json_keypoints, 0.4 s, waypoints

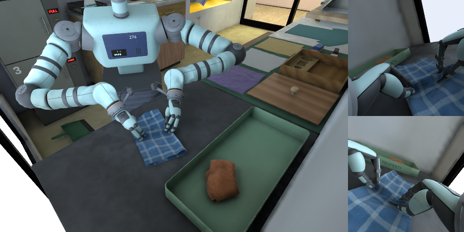R 548 18 795, 9 46 -88, 96 20 20, 3, tips 14 29 104, 18 41 105, 4 48 105. L 538 111 796, 27 -40 -87, -96 -20 -20, 4, tips 14 -28 105, 18 -41 105, 4 -47 107. Base. Camera 1064 33 1310, -75 15 -65, 21 98 -1
{"right": {"points": [537.8, -37.4, 900.8, 537.1, 15.4, 792.4, 559.1, 20.1, 797.0], "thumb": [14.2, 29.1, 104.3], "index": [18.4, 41.4, 105.2], "middle": [3.7, 47.8, 105.4]}, "left": {"points": [505.9, 159.8, 901.4, 526.8, 108.9, 794.1, 549.6, 113.7, 798.9], "thumb": [13.7, -27.7, 105.2], "index": [18.4, -41.0, 105.2], "middle": [3.8, -47.1, 107.3]}, "base": [0.0, 0.0, 0.000]}

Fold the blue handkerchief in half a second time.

{"right": {"points": [537.7, -38.0, 928.9, 539.5, 15.3, 820.9, 558.9, 18.5, 824.7], "thumb": [14.0, 38.1, 101.7], "index": [17.0, 34.9, 102.7], "middle": [3.6, 43.4, 104.0]}, "left": {"points": [510.3, 161.0, 929.4, 528.2, 110.0, 821.8, 547.7, 113.2, 825.3], "thumb": [13.6, -38.8, 102.2], "index": [17.3, -35.8, 103.1], "middle": [3.7, -39.3, 103.5]}, "base": [-0.1, 0.1, 0.000]}
